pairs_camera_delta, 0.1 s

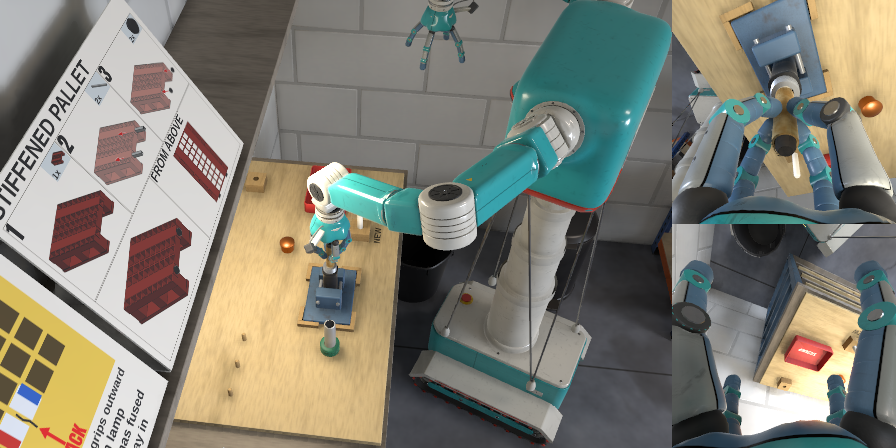R 249 -436 1771, 0 67 74, -49 65 -58, 126, tips 0 -73 123, 72 0 123, 0 72 123, -72 0 123. L -13 64 1559, 0 67 74, -95 23 -21, 13, tips 0 13 123, 12 0 123, 0 -14 123, -15 0 123. Base. Camera 1388, 0 -67 -74

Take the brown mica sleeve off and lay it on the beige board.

R: position x=+0 y=+0 z=+0 rotation rx=+0.0 ry=+0.0 rz=+0.0 ring ring_x=+0 ring_y=+0 ring_z=+0 | L: position x=+1 y=-6 z=-6 grip=-13 thumb thumb_x=+0 thumb_y=-12 thumb_z=-6 index index_x=-14 index_y=+0 index_z=-8 middle middle_x=+0 middle_y=+15 middle_z=-9 ring ring_x=+17 ring_y=+0 ring_z=-9 | base forward=+0 left=+0 turn_left=+0.0
